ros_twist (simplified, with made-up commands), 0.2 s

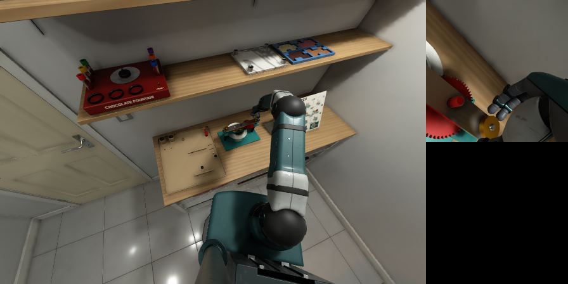R 743 -11 175, -11 -26 -96, 92 34 -19, 36, tips 15 21 124, 24 72 126, 7 73 125. Base. Head 10 58. Camera 8 185 963, 52 9 -85, 17 -99 0

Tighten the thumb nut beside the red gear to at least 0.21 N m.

twist: {linear: {x: 0.000, y: -0.002, z: -0.001}, angular: {x: 0.00, y: 0.00, z: 0.00}}
gripper: {position: 0.036}
thumb: {thumb_x: 0.000, thumb_y: 0.000, thumb_z: 0.000}
index: {index_x: 0.000, index_y: 0.000, index_z: 0.000}
middle: {middle_x: 0.000, middle_y: 0.000, middle_z: 0.000}
cmd_vel: {linear: {x: 0.000, y: 0.000}, angular: {z: 0.00}}
head: {pan: 0.00, tilt: 0.00}
